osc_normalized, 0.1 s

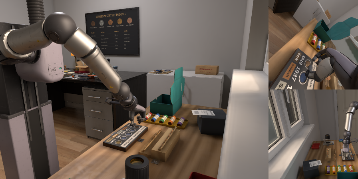R 491 55 785, 5 -1 -100, 35 93 1, 10, tips 15 23 90, 15 55 92, 5 37 62, -9 34 55. Base. Camera 750 -662 1130, -35 91 -23, 94 35 -2

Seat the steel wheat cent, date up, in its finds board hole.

[0.084, -0.006, 0.042, -0.024, -0.105, 0.026, 0.75, 0.000, 0.000, 0.000, 0.000, 0.000, 0.000, 0.000, 0.000, 0.000, 0.000, 0.000, 0.000, 0.000, 0.000, 0.000]
